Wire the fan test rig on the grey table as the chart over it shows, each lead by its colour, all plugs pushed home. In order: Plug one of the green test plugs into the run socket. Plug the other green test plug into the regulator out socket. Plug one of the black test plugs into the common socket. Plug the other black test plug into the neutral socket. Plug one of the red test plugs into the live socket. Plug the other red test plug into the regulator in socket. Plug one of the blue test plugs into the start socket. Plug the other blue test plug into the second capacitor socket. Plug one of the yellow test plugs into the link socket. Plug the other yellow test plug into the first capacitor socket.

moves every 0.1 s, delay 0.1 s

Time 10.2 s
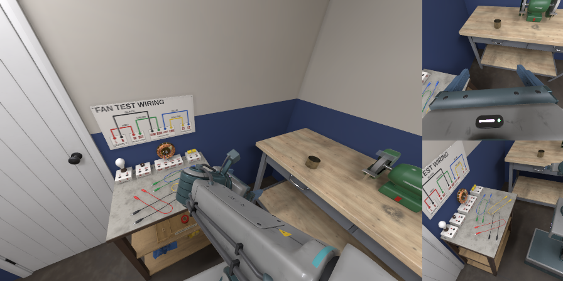C533 R530595328564555553565498424110e540536229 E480533

hold
B500500503
B500500510
B500500522
B500500534
B500500544
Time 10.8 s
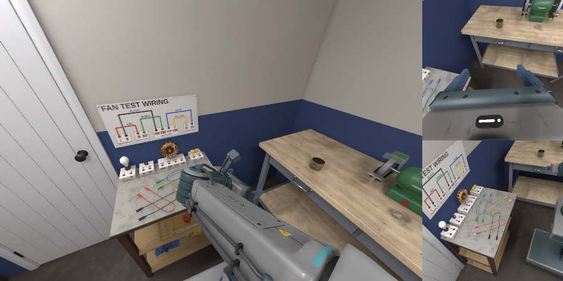C533 R530595328564555553565498424110e540536229 E480533

B500500552
R499500500 B500500560
B500500566
B500500572
B500500577
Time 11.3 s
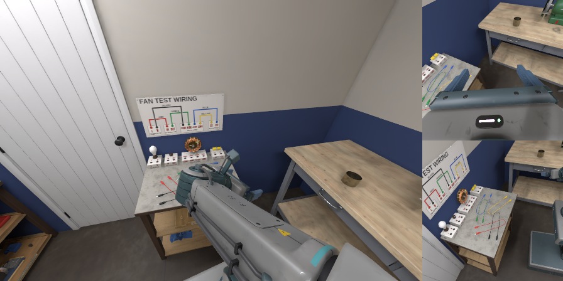C533 R529595328564555553565498424110e539536229 E480533

B500500581
B500500582
B500500582
B500500580
B500500577
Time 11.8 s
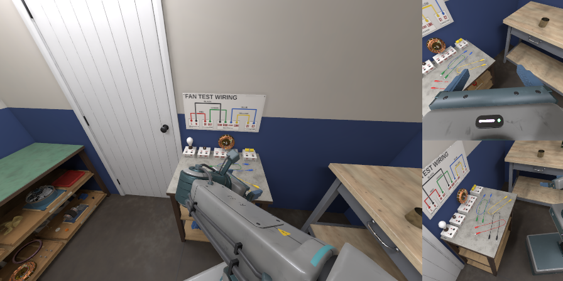C533 R529595328564555553565498424110e539536229 E480533

B500500573
B500500567
B500500560
B500500551
B500500542
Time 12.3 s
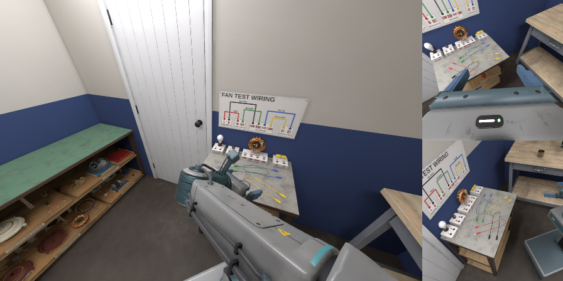C533 R529595328564555553565498424110e539536229 E480533

B500500532
B500500522
R501500500 B500500511
B502500499
B506500487
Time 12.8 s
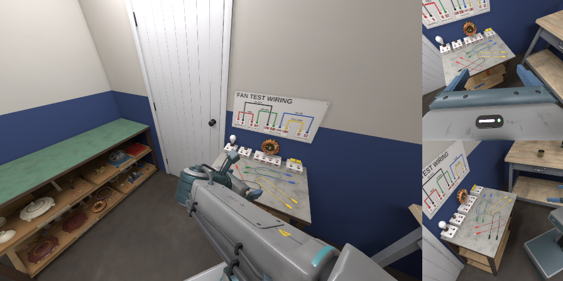C533 R530595328564555553565498424110e540536229 E480533

B512500473
B519499459
B525499448
R501500502 B529498439
R501500501 B533498433
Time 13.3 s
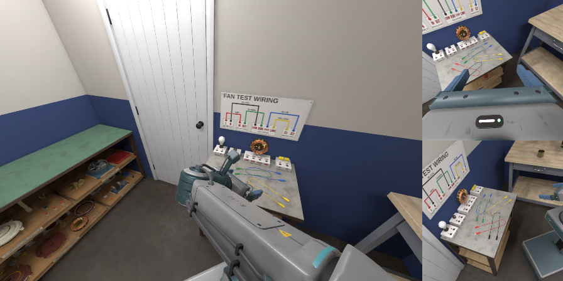C533 R530595328564555553565498424110e541536228 E480533

B535498427
B537497424
B538497421
B537497424
B535497429
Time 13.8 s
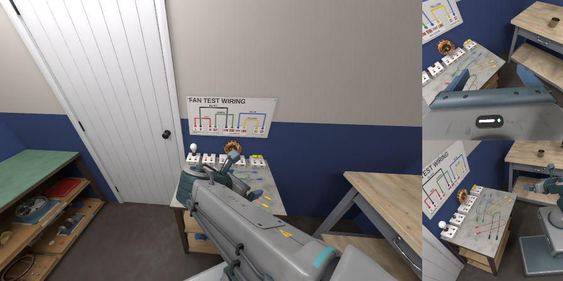C533 R530595328564555553565498424110e542536227 E480533

B532498434
B529498443
B524499453
B518499463
B512499475
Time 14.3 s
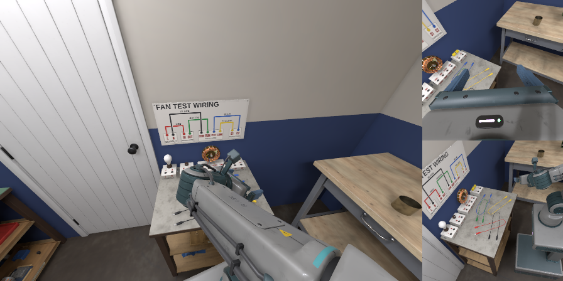C533 R530595328564555553565498424110e541536228 E480533

B506499487
hold
R500500499
hold
hold
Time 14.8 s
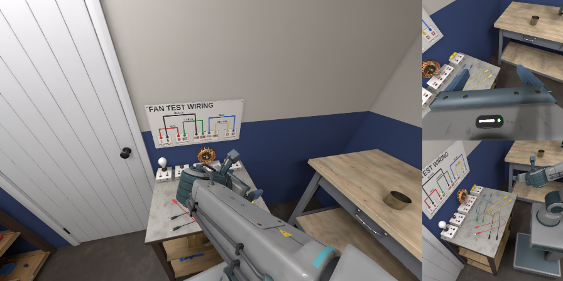C533 R530595328564555553565498424110e540536229 E480533

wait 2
B500500500 E502503
E508517
E515534
E518540
hold
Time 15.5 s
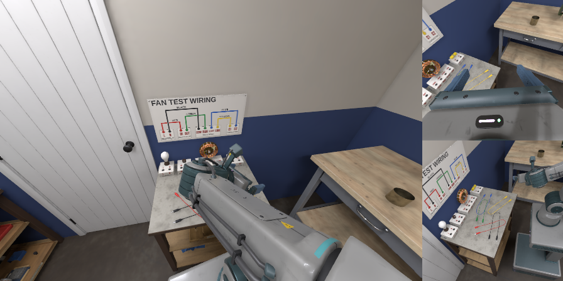C536 R532594328565555552563498422110e540535229 E482536

hold
hold
hold
hold
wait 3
R499501501500501501500
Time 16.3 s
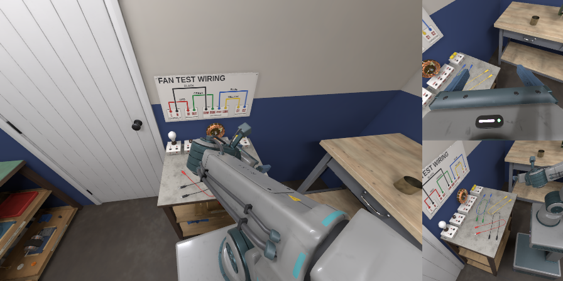C542 R537592327568555549559498420110e540533228 E484542

R498502502500502502500
R496503503500503504500
R494505505501505506500
R492508507501508509500
R489510509501510510500
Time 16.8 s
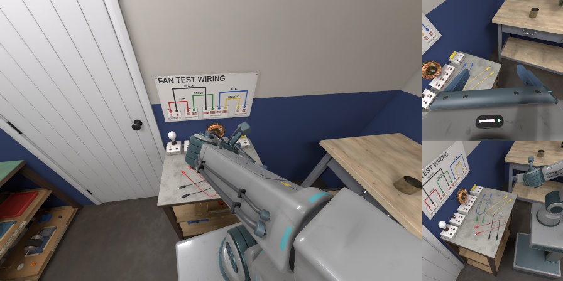C542 R535593329566560545554503416110e538531231 E484542

R488512510501512512500
R486514511502514513500
R484516513502517515500
R482518515501519516500
R480520516501521516500
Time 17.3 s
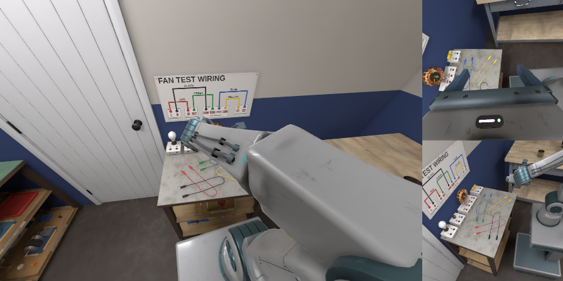C542 R527601335560574529527515405110e532525245 E484542

R478522518501524517500
R477524520501527517500
R476526522501530517500
R476528523500532516500
R475529524499533516500
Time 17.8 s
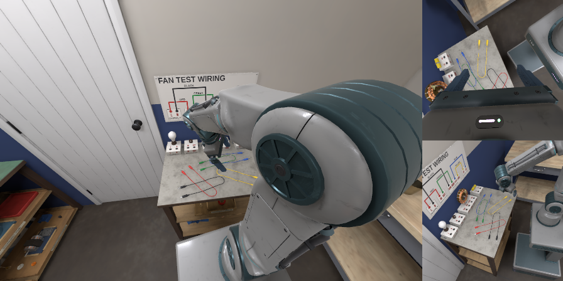C542 R515613345543590504474517405110e525522270 E484542

R475531526498535515500
R475532527497537514500e498512557
R475532528496539513500e502516557
R477533530495539512500e504519556
R478533531493539510500e505522555
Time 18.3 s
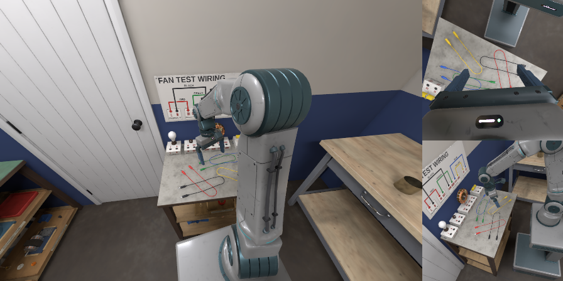C542 R501629360513597479417499444110e523527300 E484542

R480534532492540509500e508526552
R482534532491540508500e511529548
R485533531490538508500e512531545
R487532531489537507500e513532542
R489531531488536506500e515533538
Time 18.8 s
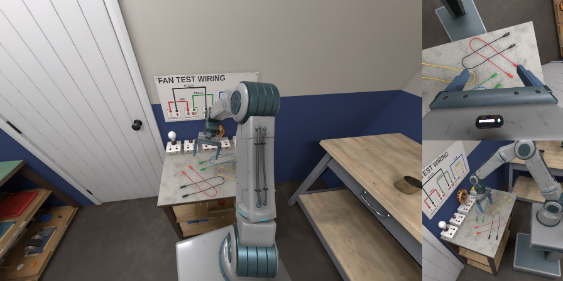C542 R491647377478591465403482515110e527541328 E484542

R491530530488534505500e515533534
R494529528488531505500e515533529
R496528526488529505500e515532525
R498526524488526504500e514530522
R499523522489523503500e513527518
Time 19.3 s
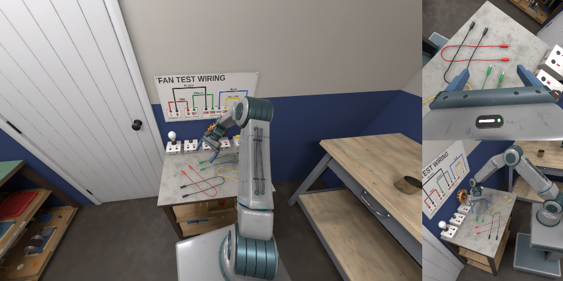C542 R487663392449579466430486570110e534559346 E484542

R500521519490521503500
R501518516492518503500
R502515513493515503500
R501512510494512502500
R501509507496508501500
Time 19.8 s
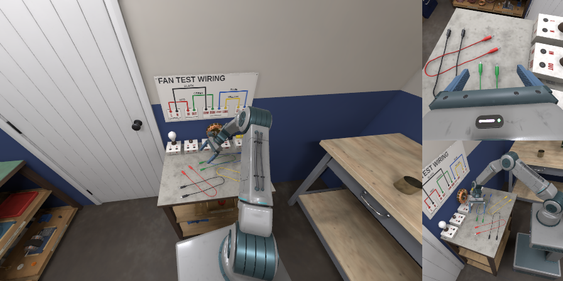C542 R487673401435571473458497591110e539572353 E484542

R501505504497505501500
R501503502
hold
hold
hold
R498501499500500500460
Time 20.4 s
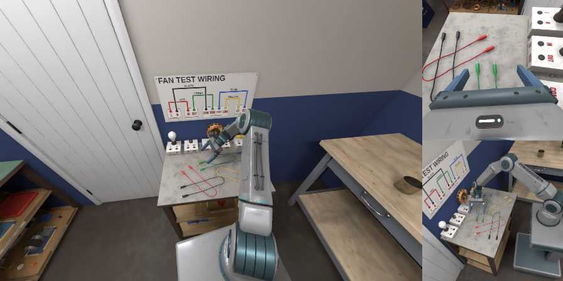C542 R488675403433569474464500593110e541576355 E484542

R496503499500500500460
R493508499501500500460
R491513499501500500460
R490520498500500500460
R490524498500500500487
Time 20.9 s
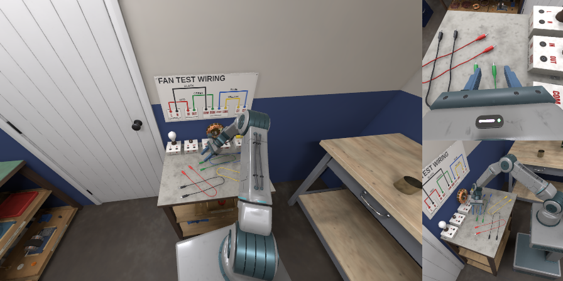C542 R485678403433570475464500593037e539578356 E484542

R492524499
R495521500
R498514500
R499507499
R500502500
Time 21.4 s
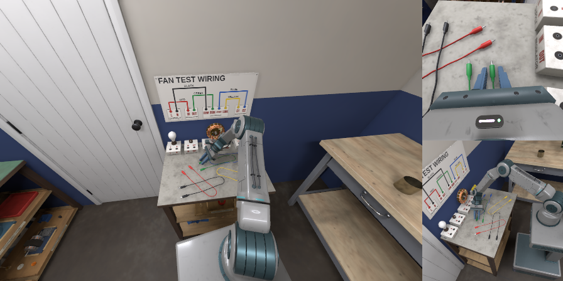C542 R481689402433569474464500593024e538586359 E484542

hold
R500501500500500500476
hold
hold
hold
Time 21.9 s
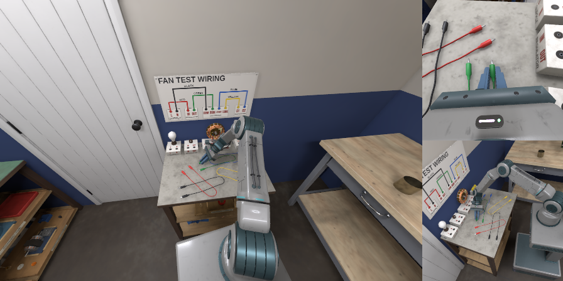C542 R481690403433569475464500593012e538586360 E484542

hold
hold
hold
hold
hold
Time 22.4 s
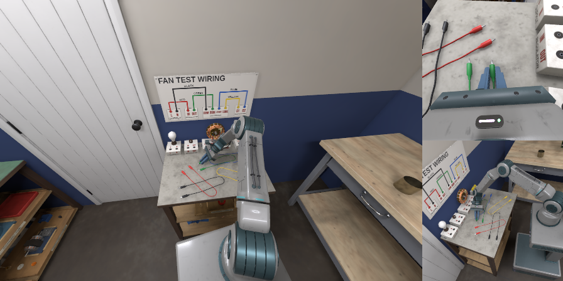C542 R481690402433569474464500593012e538586360 E484542

hold
hold
hold
hold
hold
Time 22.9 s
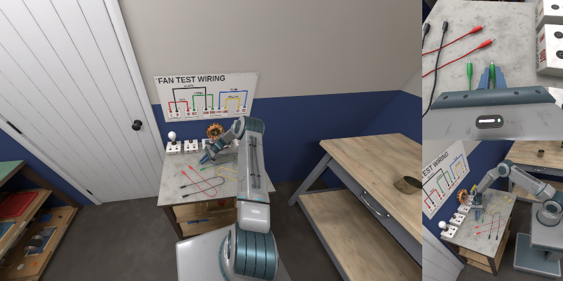C542 R481690402433569474464500593012e538586360 E484542

hold
R500490500
R502478500502500500500
R506464501512497499500e510464483
R511458502524494499500
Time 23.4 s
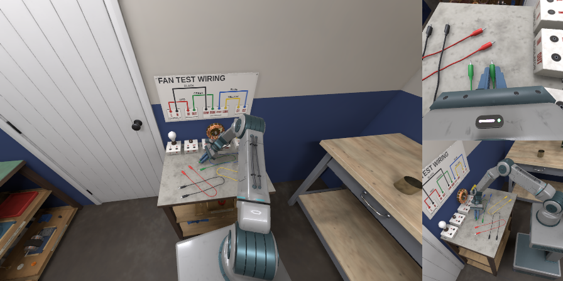C542 R482685402433570475464499593012e538582358 E484542

R513463503535492500500
R513474504541492500500
R514484506544493498500
R516488507544493495500
R518490509543493489500
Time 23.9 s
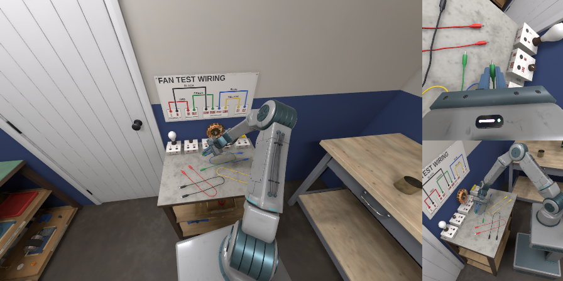C542 R488670404435574514453446570012e555562343 E484542

R519491512540492481500
R519494515534491473500
R517498517528489466500
R516503518521487461500
R515504522517487459500
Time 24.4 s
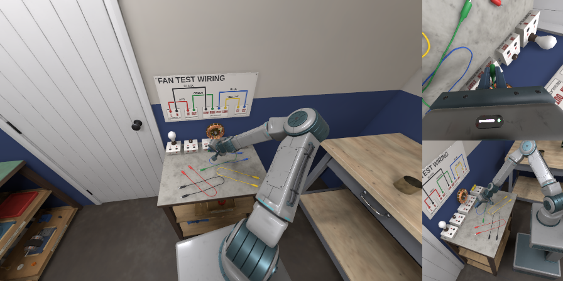C542 R498667410457572554421441515012e571564336 E484542

R514504531515488461500
R513503539514490466500e435495514
R509503542509494478500e458507515
R505503539e476512514
R501501528501500498500
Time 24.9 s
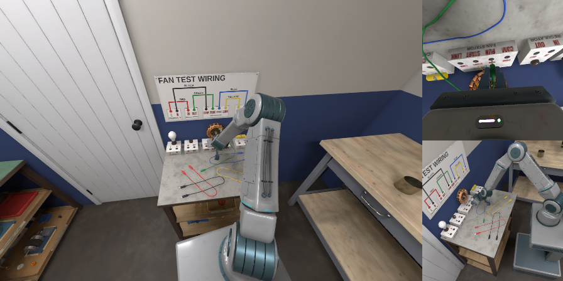C542 R505669427489572568401497488012e539556343 E484542

R500500514
R500499505
hold
hold
hold
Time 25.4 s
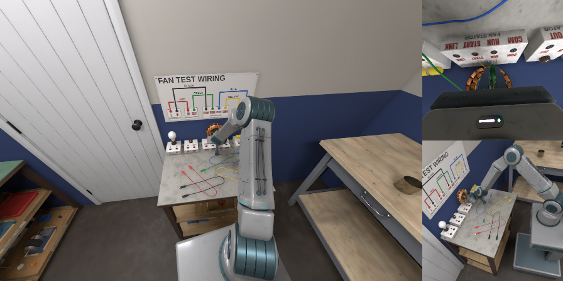C542 R505669435491572569401499487012e535559345 E484542

hold
R499501500
R498503501
R498505501
R497506501
R497505501499500499500
R497505501
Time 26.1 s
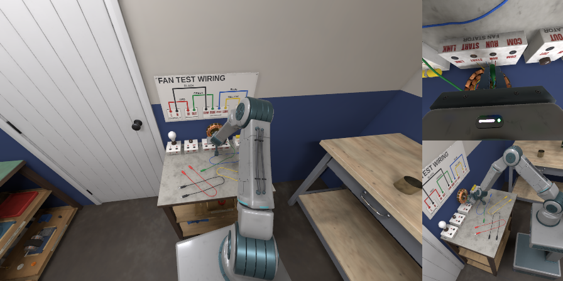C542 R504671435491572569401499488012e534561346 E484542

R498505501
R500505500
R500505500
R500506499
R500506500
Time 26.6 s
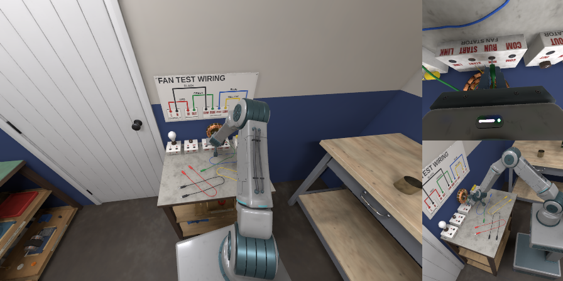C542 R503673436491572568401500488012e533562348 E484542

R500506500
R500506499
R500507499
R500508499
R500509499
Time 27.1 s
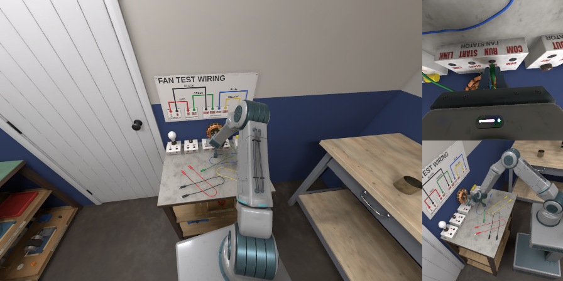C542 R503676436491572569401500488012e534564349 E484542

R500510499
R500511499
R500513499
R500511499
R500510499
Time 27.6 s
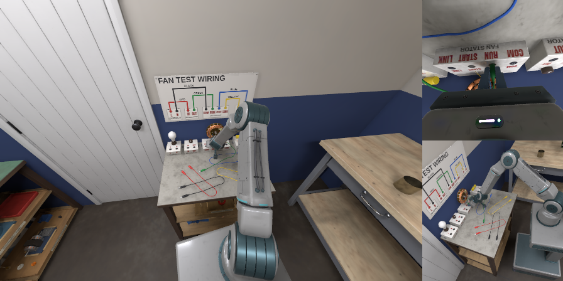C542 R503678436491571570401500488012e535566351 E484542

hold
hold
R500505499
R500501499
R500500499
hold
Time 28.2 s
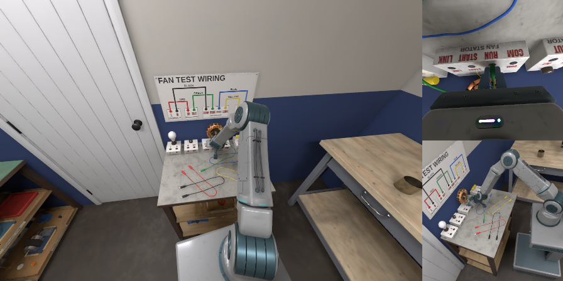C542 R503678436491572569401500488012e534566350 E484542

hold
R500500499499500500516
hold
hold
hold
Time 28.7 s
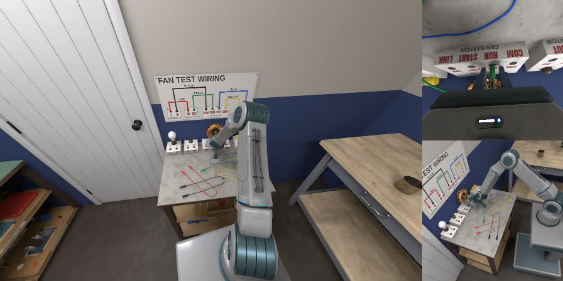C542 R503678436491573568401500488028e534565350 E484542

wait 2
R500493492
R500485483500500501500
R499476468497502506500
R498473457494504513512
R496478457489507524500e549482475
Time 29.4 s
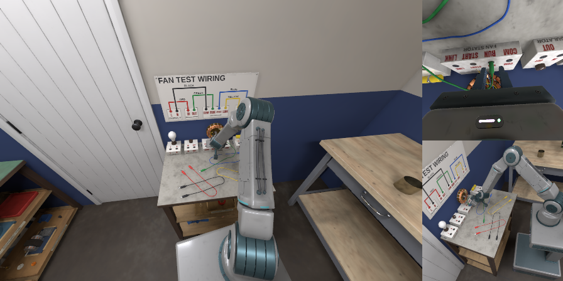C542 R503672428490573567401496489028e536559345 E484542

R494487464485510534500
R494493471483512539500
R492494473482511540500
R491495473478510538500
R491499474472508534500
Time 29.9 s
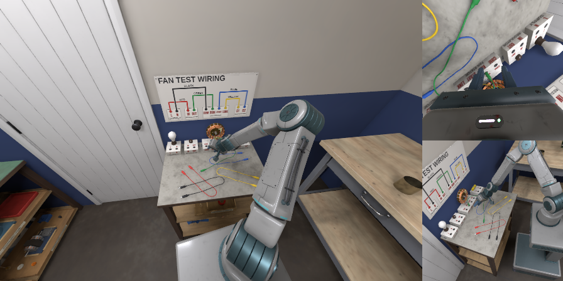C542 R500666409457574552419443514040e569561334 E484542

R489505475465506526500
R488507476459504518500
R489508479456503510500
R491509482455503505500e448500527
R493511485455504501500e459516529
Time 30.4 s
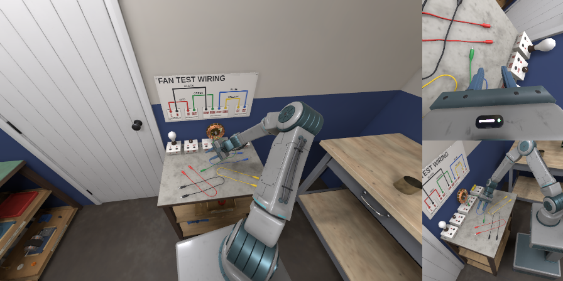C542 R494667396431572511450442565040e563560338 E484542

R493514486457504499500e468526530
R492517488466503498500e478530526
R492519490476503499500
R495515493487502500500
R497509497495501500500
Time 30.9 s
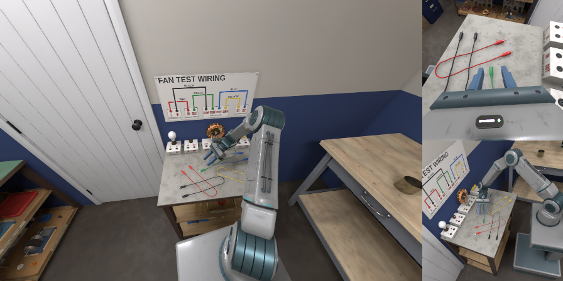C542 R490674389430564468456496590040e548572351 E484542

R499504499
hold
hold
hold
R496504498500500500484
R493510497
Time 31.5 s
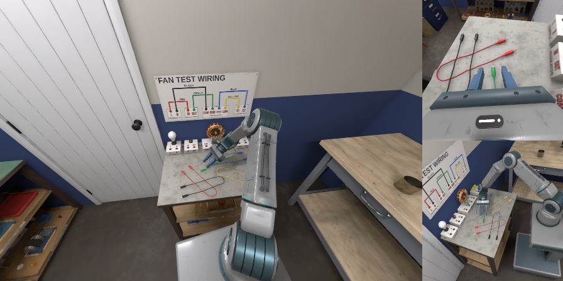C542 R490677388430563466457500590040e548574353 E484542

R491518496
R492523496501499501500
R494523497
R496519498
R498512499
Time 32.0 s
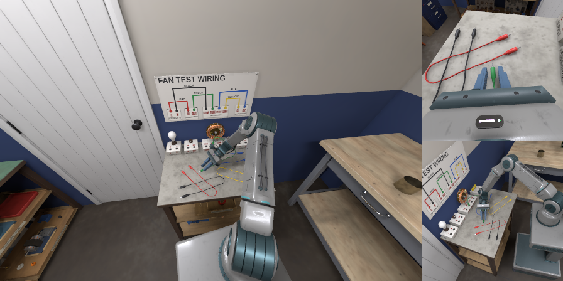C542 R486686387430562466456499590024e547581356 E484542

R500505500
hold
R500501500
R500500500500500499476
hold
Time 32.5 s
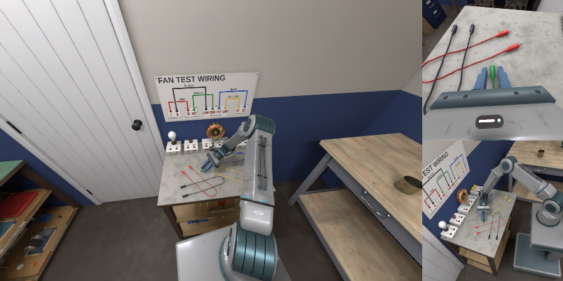C542 R485689386430563466456499590024e546583357 E484542

hold
hold
hold
hold
R500489500
R499477501502500501500
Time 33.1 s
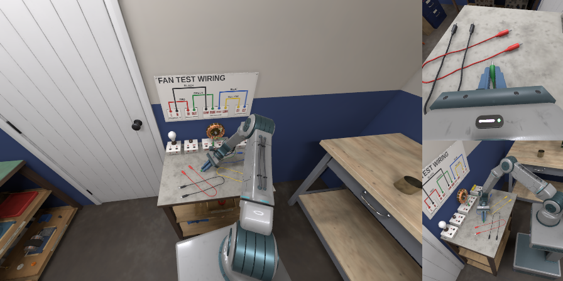C542 R485689386430563466456500590011e546583357 E484542

R497464504513497502500
R494459507526494503500
R493465509537492504500
R492476510544492504500
R492485513547492502500
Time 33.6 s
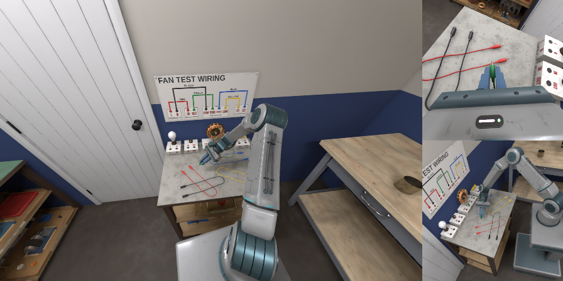C542 R483673389429569484450468581011e550566348 E484542

R492490515548492499500
R490493518546491491500
R490495522543490483500
R487499524537487475500
R487504525531485469500
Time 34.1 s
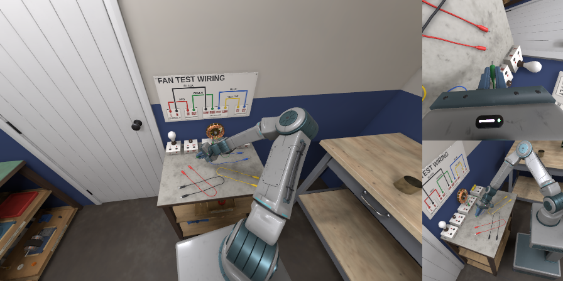C542 R478668397435570531433429522011e569569341 E484542

R488505526525484466500e422467507
R490505526521484466500e417472503
R491506533519485468500e416483502
R489508543518486470500e417497503
R488506547513490479500e433508504
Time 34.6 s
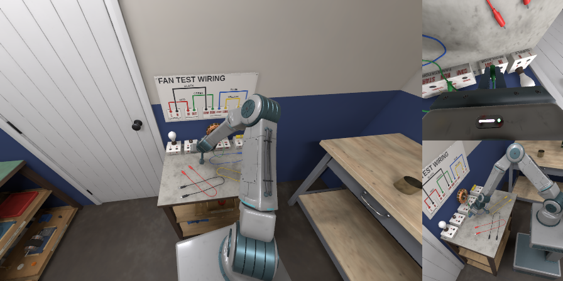C542 R473671412466579552406478472011e534557344 E484542

R490504545506496490500
R495502533502499497500
R497501519
hold
R500499502
